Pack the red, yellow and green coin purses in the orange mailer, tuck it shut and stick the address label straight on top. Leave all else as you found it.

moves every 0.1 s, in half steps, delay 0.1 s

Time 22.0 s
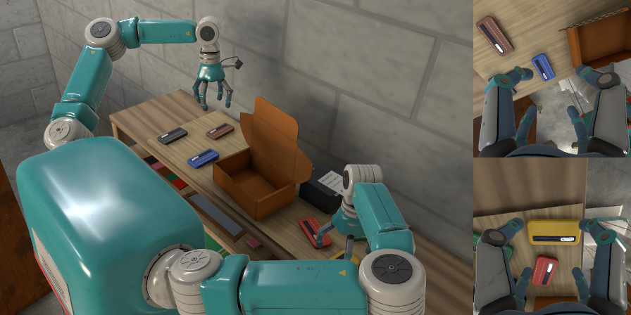C537 R571695416500600500402500518097t500443623i553500624m500553624r447500623e562635344 L491657527507599487592489463075t500548623i540500623m500460623r460500623e418613530

L581506509493470497500t500491500i495500500m500505500r505500500
L562504506493476497500t500488500i495500500m500505500r505500500
Rr495500499 L539502503497484497500t500488500i497500500m500503500r503500500
L519498502498492499500t500497499i493500498m500507498r507500498
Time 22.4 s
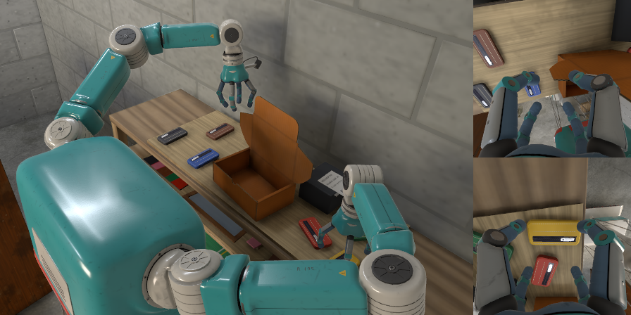C537 R571695416500600500402500518097t500444623i554500624m500554624r445500624e562635344 L506659529511598483597486481057t500538623i532500623m500468623r468500623e429616527

Lt500491497i483500494m500517494r517500494
Lt500496499i496500499m500504499r504500499
Lt500490498i491500497m500509497r509500497
Lt500501502i509500503m500491503r491500503
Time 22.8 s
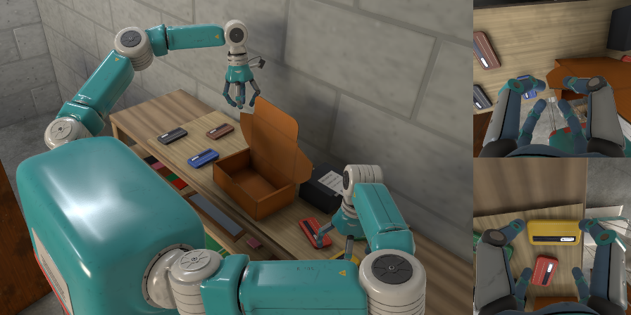C537 R571695416500600500402500518099t500444623i556500624m500556624r443500623e562635344 L509659529512598483598486485035t500527622i521500621m500479621r479500621e431616526

hold
L497496497
L497494497
Lt500501500
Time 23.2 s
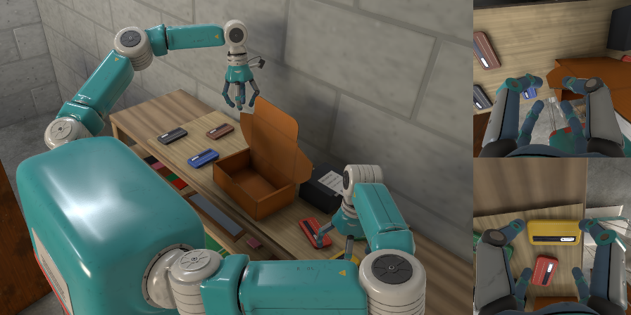C537 R571695416500600500402500518099t500444623i556500624m500556624r443500623e562635344 L508659529512598483598486485043t500528623i528500623m500472623r472500623e431616526

hold
hold
R498506499t500502500r502500501
R497516497t500509500i490500500m500490500r512500501
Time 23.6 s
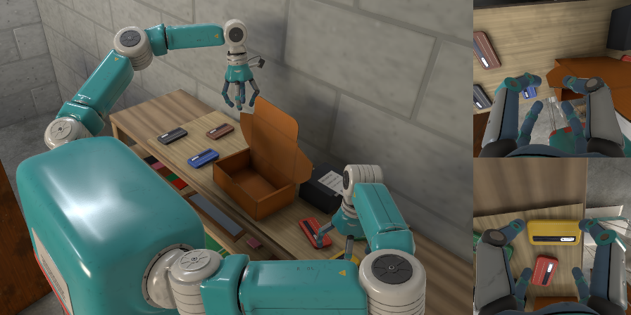C537 R571695416500600500402500518099t500444623i556500624m500556624r443500623e562635344 L508659529512598483598485485045t500529623i529500623m500471623r471500623e431616526

R497532495t500503500i498500500m500498500r503500500
R497542495t500507500i491500500m500491500r510500500
R497542495t500498500i502500500m500502500r497500500
R497536495r497500500
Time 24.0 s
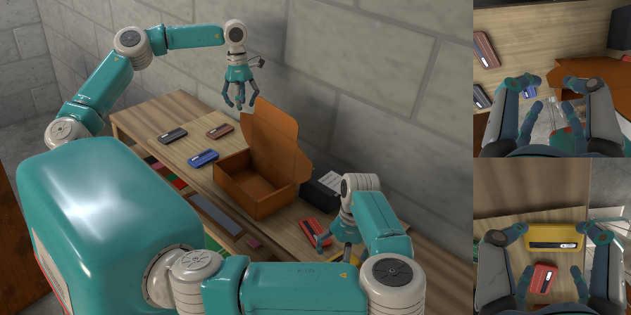C537 R571703415500600500402500518086t500451623i549500624m500549624r451500624e563638344 L508659529512598483598485485045t500529623i529500623m500471623r471500623e431616526

R497532497i504500499m500504499
R498526499
R500516500501502498500
R500508500
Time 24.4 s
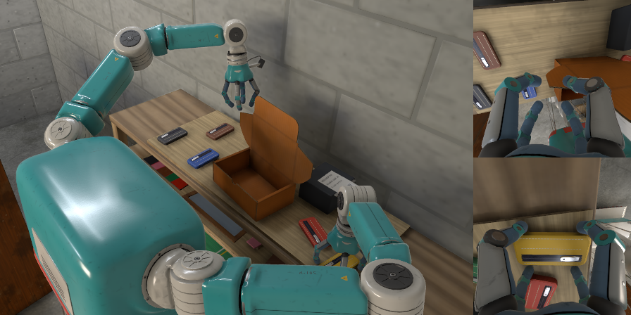C537 R570710415500600500402500518092t500447623i553500623m500553623r447500624e564641344 L508659529512598483598485485045t500529623i529500623m500471623r471500623e431616526

R498508499i500500501
Rm500500501
hold
R498508499502500501500
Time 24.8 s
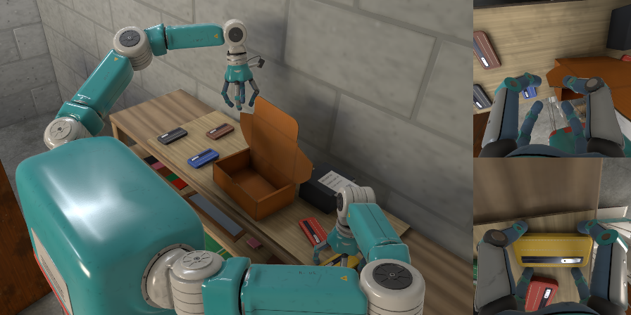C537 R570710415500600500402500518093t500447623i554500623m500553623r447500623e564641345 L508659529512598483598485485045t500529623i529500623m500471623r471500623e431616526

Rr499500499
hold
Rt500504500i495500501m500496500r503500500
R498502499t500512500i487500501m500488500r512500500
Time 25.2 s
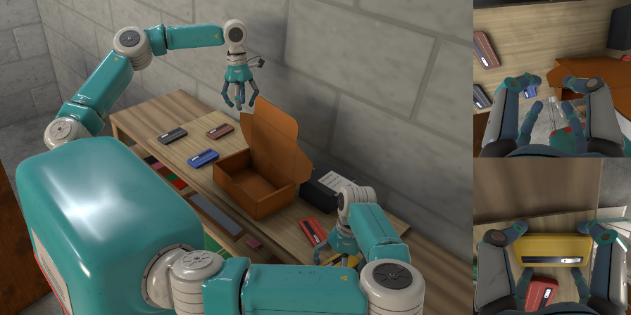C537 R570710415499600499402500518092t500447623i554500623m500553623r447500623e564641345 L508659529512598483598485485045t500529623i529500623m500471623r471500623e431616526

R498498499r513500501
R498496499m500488500r512500500
Rt500505500i488500500m500490500r506500500
Ri489500500m500495500r505500500
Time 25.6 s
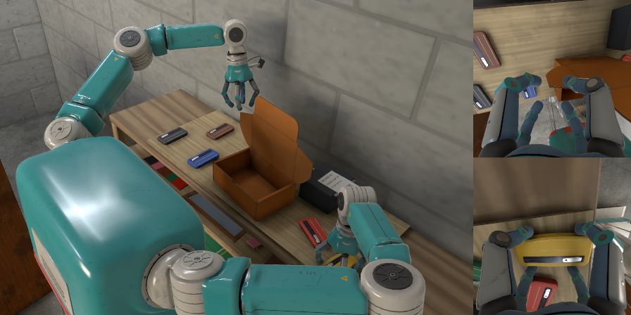C537 R570710415499600499402500518073t500457624i548500623m500543623r458500624e564641344 L508659529512598483598485485045t500529623i529500623m500471623r471500623e431616526

Rt500505500i489500500m500495500r505500500
Rm500495500
Rt500506500i495500500r505500500
Rt500505499i495500499
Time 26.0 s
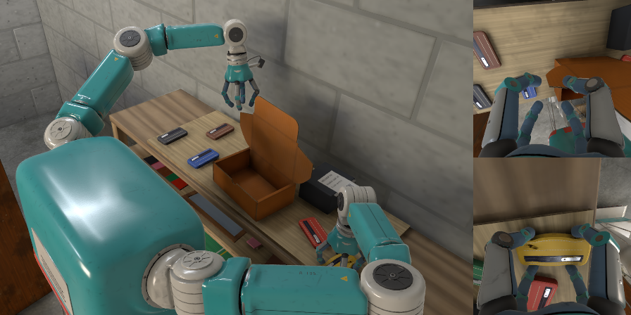C537 R570709415500600500402500518066t500460624i544500624m500539624r460500624e564641344 L508659529512598483598485485045t500529623i529500623m500471623r471500623e431616526

hold
hold
Ri495500500
Ri495500500
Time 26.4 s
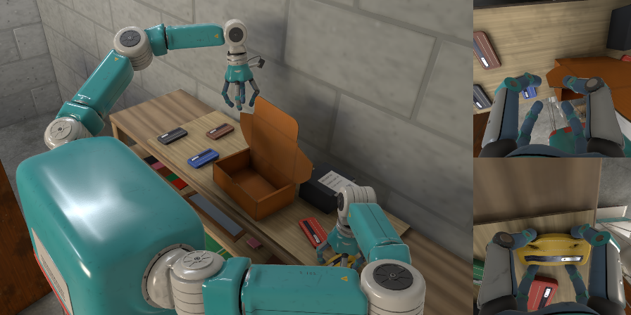C537 R570710415500600500402500518063t500462623i543500623m500538624r461500624e564641344 L508659529512598483598485485045t500529623i529500623m500471623r471500623e431616526

hold
Rt500504499m500494498r506500498
Ri494500499m500493498r507500498
Rt500504499
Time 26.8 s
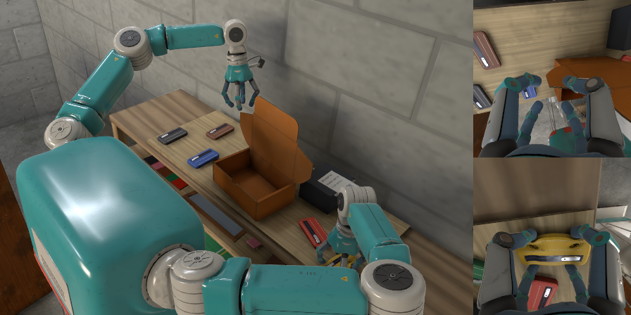C537 R570709415500600500402500518061t500463623i543500623m500537623r463500623e564641344 L508659529512598483598485485045t500529623i529500623m500471623r471500623e431616526

hold
hold
Rt500504499i494500499m500494499r506500499
Rt500505499i493500499
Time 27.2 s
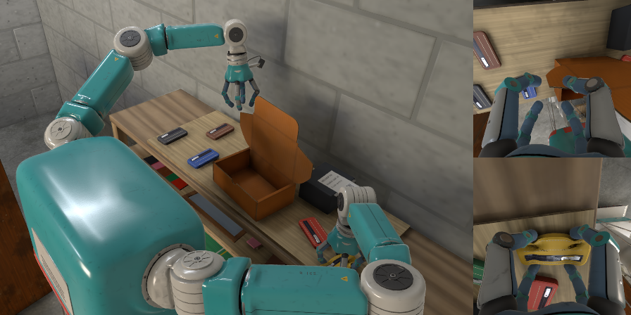C537 R570710415500600500402500518059t500464623i541500623m500536623r464500623e564641344 L508659529512598483598485485045t500529623i529500623m500471623r471500623e431616526

Rm500494499r506500499
Rm500494499r506500499
Rt500504500i494500500m500494499
Rt500504500m500494499
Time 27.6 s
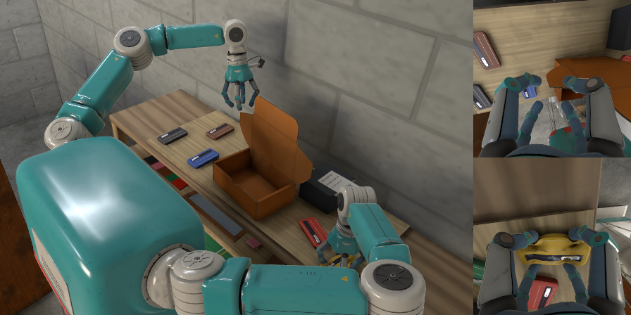C537 R570709415500600500402500518055t500465622i539500622m500534622r466500622e564641344 L508659529512598483598485485045t500529623i529500623m500471623r471500623e431616526

hold
R498490499i496500500m500496500r504500500
R498478499i497500500m500497500r503500500
R498460499t500502500r502500500
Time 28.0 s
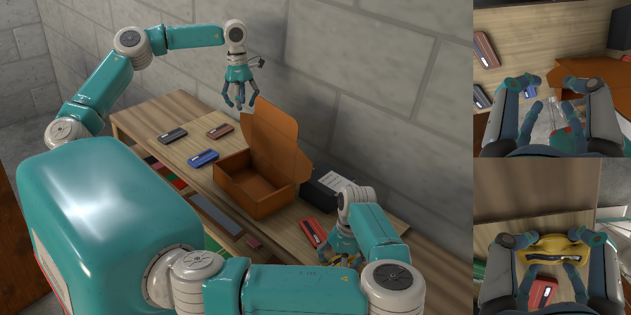C537 R570709415500600500402500518053t500466623i538500623m500532622r467500622e563640344 L508659529512598483598485485045t500529623i529500623m500471623r471500623e431616526

R498444499i498500500
R498438499m500499500
R497436500r501500500e493470499
R491436508i499500500
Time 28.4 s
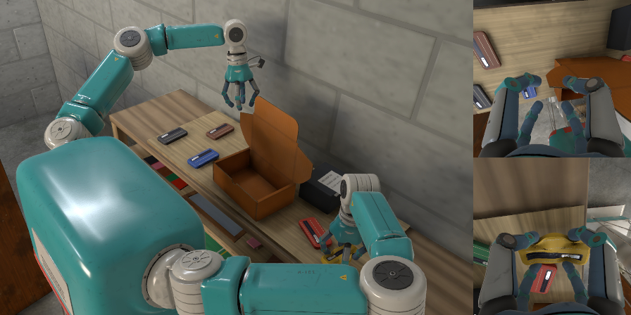C537 R570699415500600500402500518052t500467623i538500623m500532623r467500623e563637343 L508659529512598483598485485045t500529623i529500623m500471623r471500623e431616526

R483438517m500499500
R468450536500500497500t500501500
R456464552r501500500
R446476564501498498500m500499500
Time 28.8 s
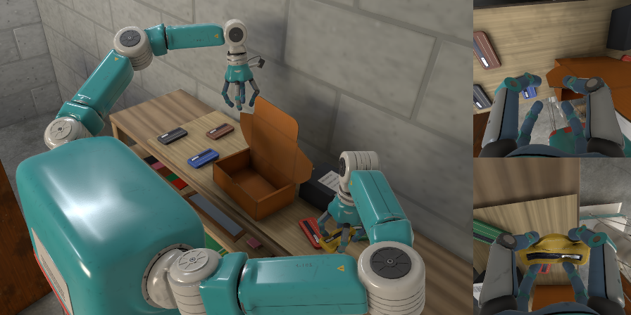C537 R565686421501600500402501518053t500467623i539500623m500532623r467500623e562630350 L508659529512598483598486485045t500529623i529500623m500471623r471500623e431616526

R442486569
R441492570501500498500
R439492572503500497500
R439492572e487488580
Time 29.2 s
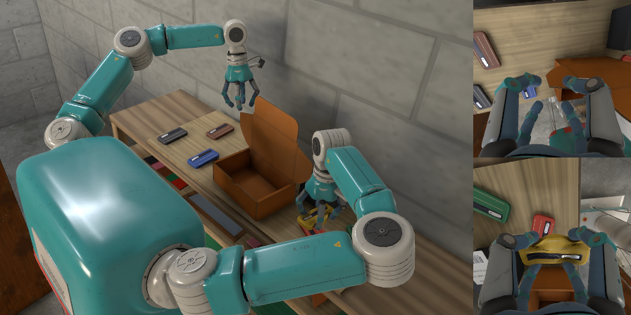C537 R553683437502600501402502518053t500466623i539500623m500533623r467500623e562629366 L508659529512598483598486485045t500529623i529500623m500471623r471500623e431616526

R441490573503498500500
R441492573503498500500
R439492572503500497500
R439490572503500497500
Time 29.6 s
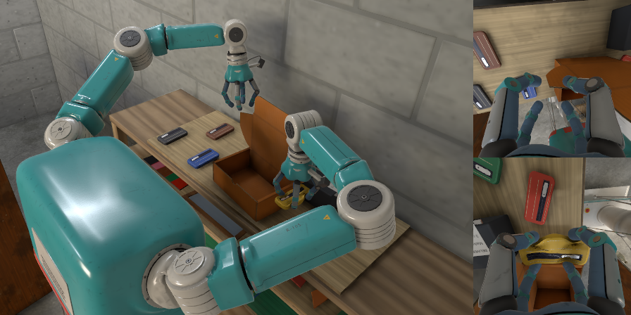C537 R541682453503600502402503517053t500466623i539500623m500533623r467500623e557627384 L508659529512598483598486485045t500529623i529500623m500471623r471500623e431616526

R439492572
R441492570501498498500
R444492566503498497500
R458492551
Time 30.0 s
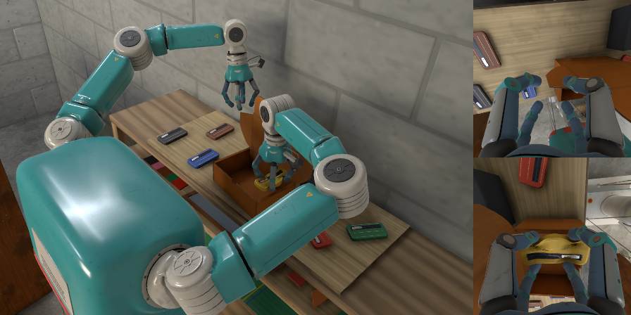C537 R528681469505600503401504516053t500466623i539500623m500533623r467500623e549627401 L508659529512598483598486485045t500529623i529500623m500471623r471500623e431616526

R472494534
R486496514
hold
R498498499
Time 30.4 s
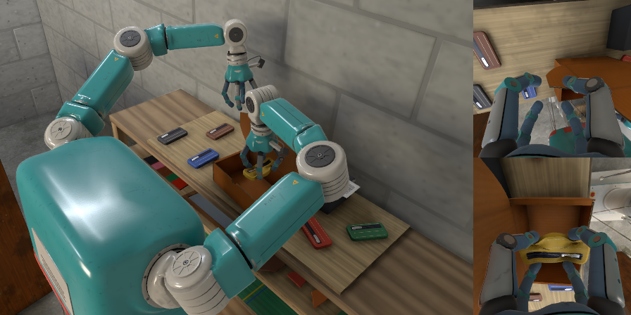C537 R523680476506600504401505516053t500466623i539500623m500533623r467500623e545627405 L508659529512598483598485485045t500529623i529500623m500471623r471500623e431616526

hold
R498500499
R500510500
R502522501
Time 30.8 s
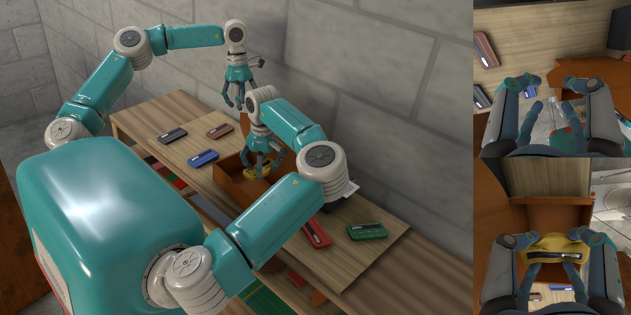C537 R523681476506600504401505516053t500466623i539500623m500533623r467500623e545627406 L508659529512598483598485485045t500529623i529500623m500471623r471500623e431616526

R503542503
R505556504
R505562504
R504560501
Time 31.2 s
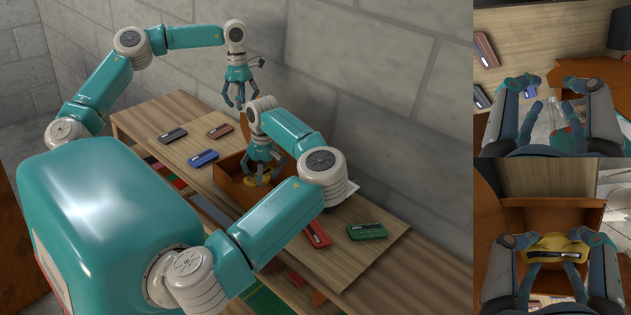C537 R524689477506600504401505516053t500466623i539500623m500533623r467500623e546631407 L508659529512598483598485485045t500529623i529500623m500471623r471500623e431616526

R502554501
R500550500
R500540500
R502528501
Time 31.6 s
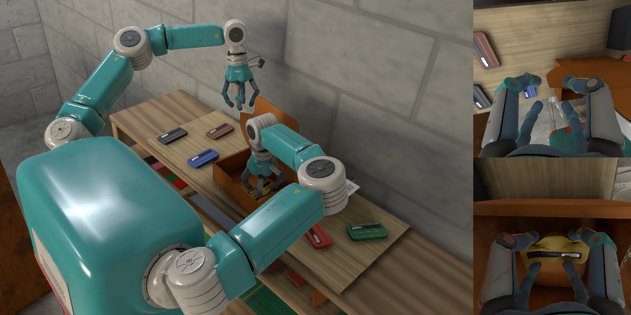C537 R525704477506600504401505516053t500466623i539500623m500533623r467500623e547639408 L508659529512598483598485485045t500529623i529500623m500471623r471500623e431616526

R502516501
R500508500
R498502499
hold
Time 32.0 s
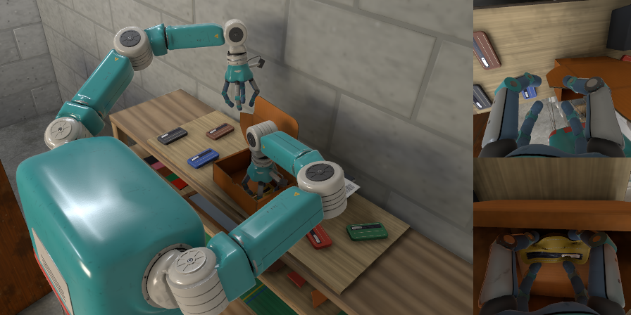C537 R525707477506600504401505516053t500466623i539500623m500533623r467500623e547641408 L508659529512598483598485485045t500529623i529500623m500471623r471500623e431616526

hold
Rt500499500i499500500m500501500r499500500
Rt500494500i504500500m500507500r493500500
Rt500487500i508500500m500513500r487500500
Rt500487500i509500500m500514500r486500500
R498498499m500511500
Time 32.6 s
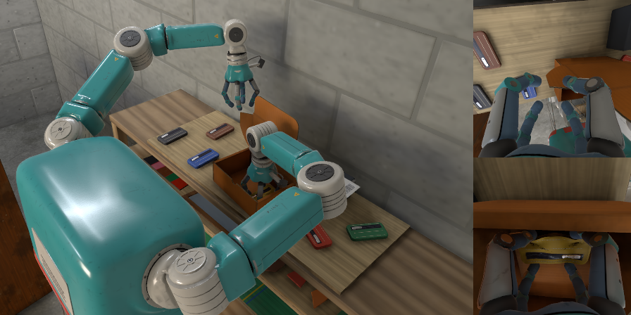C537 R525708477506600504401505516065t500460623i543500623m500539623r461500623e548641408 L508659529512598483598485485045t500529623i529500623m500471623r471500623e431616526

Rm500506500
Rm500502500
hold
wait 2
R498482499t500492500i508500500m500508500r492500500
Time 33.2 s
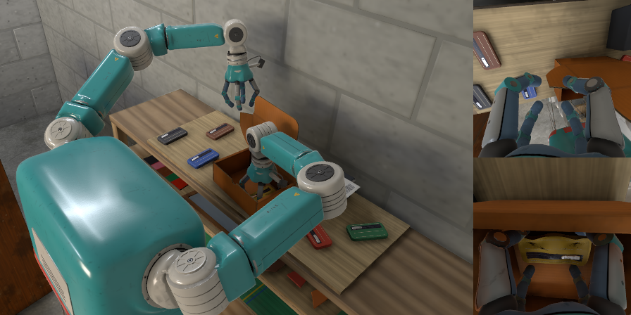C537 R525708477506600504401505516084t500451623i549500623m500549623r451500623e548641408 L508659529512598483598485485045t500529623i529500623m500471623r471500623e431616526

R497464497
R495438496
R496422492
R500416484500502500500
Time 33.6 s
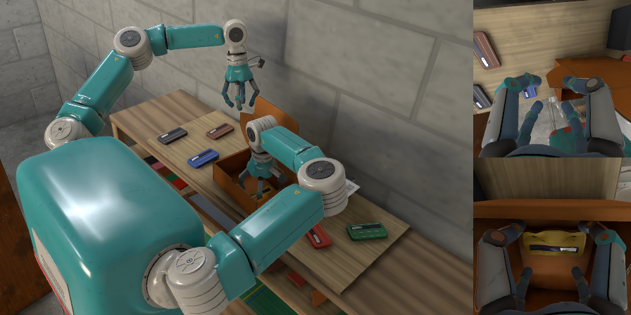C537 R525701477506600504401505516098t500444624i556500623m500556624r444500623e547637408 L508659529512598483598485485045t500529623i529500623m500471623r471500623e431616526

R510424472500504500500
R527448450499508502500
R545472428499510502500
R555490416500512503500
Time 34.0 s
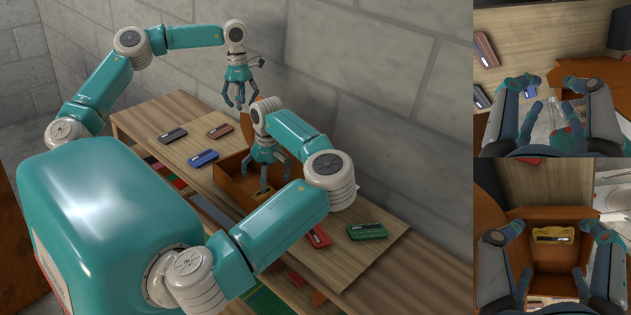C537 R529685469505600504402505521100t500444623i556500623m500557623r443500623e552629396 L508659529512598483598485485045t500529623i529500623m500471623r471500623e431616526

R558496413500514503500
R558500413499514502500e533494408
R558500413499514502500
R562500417499516502500
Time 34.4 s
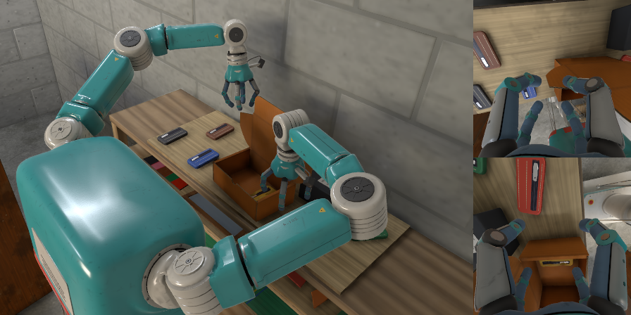C537 R540685452504600504404503529100t500444623i556500623m500557623r443500623e559628381 L508659529512598483598485485045t500529623i529500623m500471623r471500623e431616526

R567500423497516503500
R579500443497516503500
R589498466499516502500
R596498493499516502500
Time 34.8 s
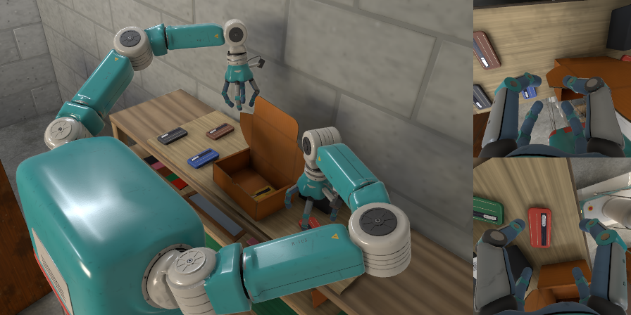C537 R555685436502600502408501540100t500444623i556500623m500557623r443500623e562629363 L508659529512598483598485485045t500529623i529500623m500471623r471500623e431616526

R600498514499516502500
R600500529499516502500
R598504535500514500500
R590518535500514500500
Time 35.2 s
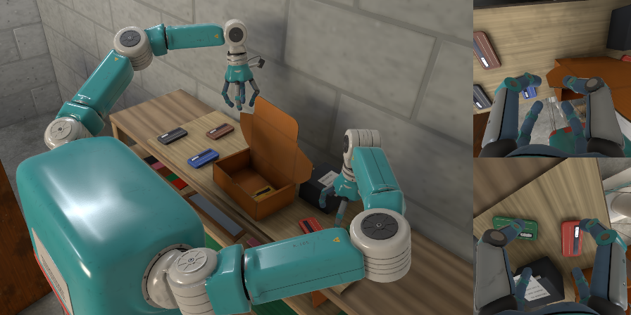C537 R577686438501600501414500551100t500444623i556500623m500557623r443500623e563632366 L508659529512598483598485485045t500529623i529500623m500471623r471500623e431616526

R582532533500514500500
R558536524498512499500
R536528513498508499500
R516514505
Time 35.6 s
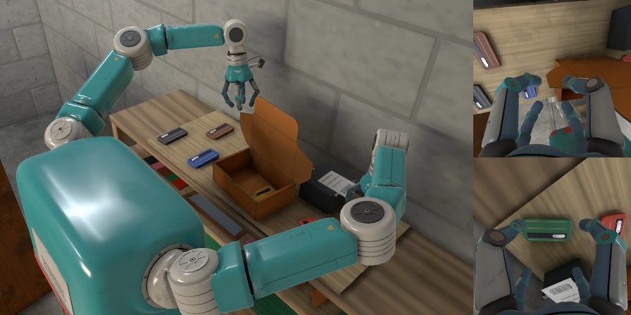C537 R595693444500600500420500560100t500444623i556500623m500557623r443500623e562639380 L508659529512598483598485485045t500529623i529500623m500471623r471500623e431616526

hold
hold
hold
hold
hold
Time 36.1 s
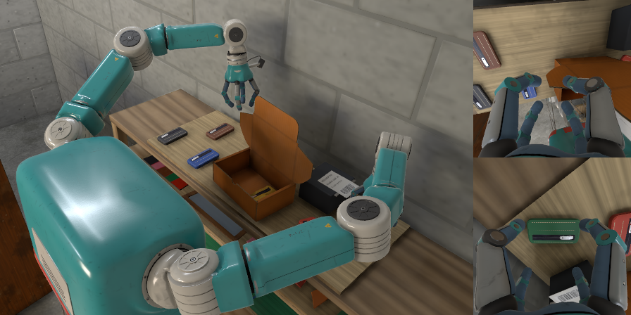C537 R596694445500600500420500560100t500444623i556500623m500557623r443500623e562640381 L508659529512598483598485485045t500529623i529500623m500471623r471500623e431616526

R498494499
hold
hold
hold
R500506497t500504500i497500500m500497500r503500500
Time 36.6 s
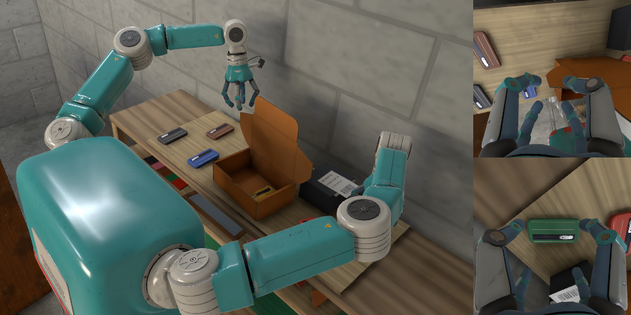C537 R596694445500600500420500560100t500444623i556500623m500557623r443500623e562640381 L508659529512598483598485485045t500529623i529500623m500471623r471500623e431616526

R498518496t500512499i485500500m500485500r516500500
R498532493500502500500t500504500i497500500m500497500r504500500
R498542493t500511499i485500499m500485499r516500499
R497544495t500495500i505500500m500505500r495500500
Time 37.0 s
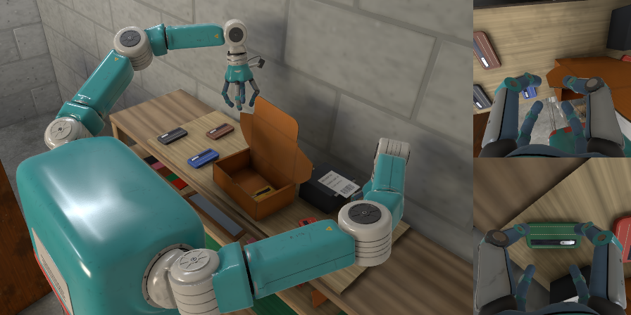C537 R596701444500600500421500561082t500452623i548500623m500548624r453500623e563643379 L508659529512598483598485485045t500529623i529500623m500471623r471500623e431616526

R497538495
R497532497t500493500m500508500r491500500
R498524499
R498518499
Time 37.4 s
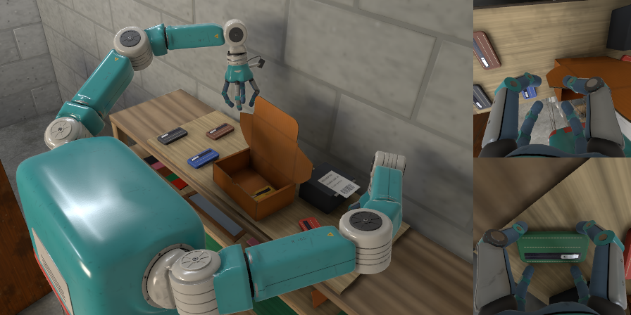C537 R596709443500600500421500561092t500447623i553500624m500552624r448500623e563647379 L508659529512598483598485485045t500529623i529500623m500471623r471500623e431616526

R498510499
hold
hold
hold
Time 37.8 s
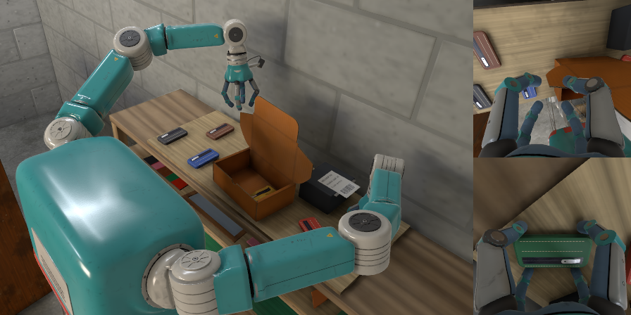C537 R596710443500600499421500561092t500447623i553500623m500553623r447500623e563647379 L508659529512598483598485485045t500529623i529500623m500471623r471500623e431616526

R498498499t500511500i492500500m500493500r508500500
R498496499t500514500i488500500m500489500r512500500
Ri488500500m500489500r512500500
R500496500t500506500i488500500m500488500r512500500
Ri490500500m500490500r505500500
